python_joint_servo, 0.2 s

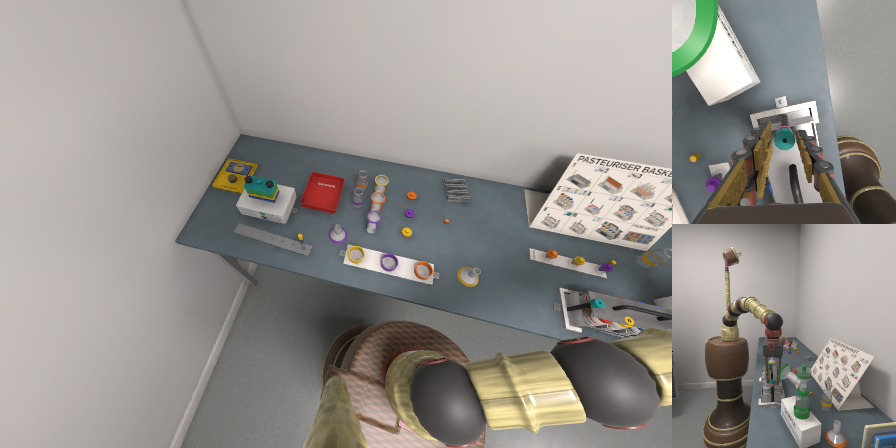R joints 62 63 7 36 0 74 35, 429 -739 132, 0 0 -100, -99 12 0, 33. Torso joints 280. Base. Camera 38 201 894, 45 15 -88, 30 -95 -1
arm.servo_j([1.077, 1.098, 0.127, 0.626, 0.001, 1.285, 0.612])
arm.gripper.move(0.033)
torso.move(0.280)
base.move(0.000, 0.000, 0.000)

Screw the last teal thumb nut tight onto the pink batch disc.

arm.servo_j([1.077, 1.090, 0.131, 0.634, 0.001, 1.277, 0.111])
